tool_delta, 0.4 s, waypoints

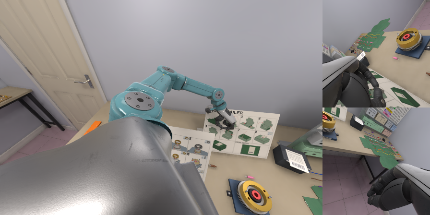R 380 551 -347, 2 100 7, 91 -5 42, 0, tips 16 43 124, 23 53 125, 6 50 125. L 358 509 396, 0 100 -1, -86 0 52, 0, tips 18 -36 106, 19 -55 108, 7 -44 65. Base. Head 75 41. Camera 715, 0 66 75, 100 0 0

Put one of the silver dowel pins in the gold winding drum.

R500500500t499503499i500498499m500499499 L516443450500499471500t501497499i501502499m500500500 E500500
